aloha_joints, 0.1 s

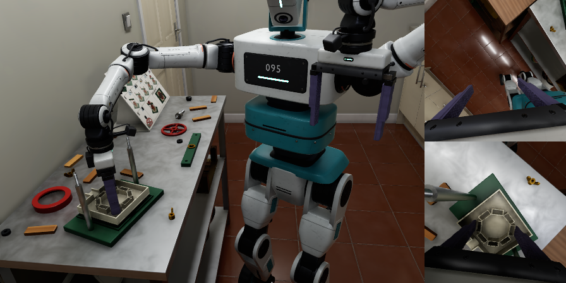R joints 100 36 -114 71 -76 75 63, 569 -275 52, 0 0 -100, 53 85 0, 105. L joints 0 133 31 123 140 -87 44, 295 264 304, 0 0 -100, 0 -100 0, 128. Torso joints 381. Base. Camera 991 491 641, -67 -59 -46, -63 77 -7
[-0.005, 2.314, 0.536, 2.141, 2.452, -1.519, 0.762, 1.00, 1.743, 0.628, -1.997, 1.236, -1.332, 1.315, 1.105, 0.82, 0.381, 0.000, 0.000, 0.000]

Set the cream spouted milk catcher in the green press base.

[-0.004, 2.312, 0.536, 2.142, 2.451, -1.519, 0.762, 1.00, 1.735, 0.627, -1.998, 1.234, -1.336, 1.308, 1.106, 0.73, 0.381, 0.000, 0.000, 0.000]
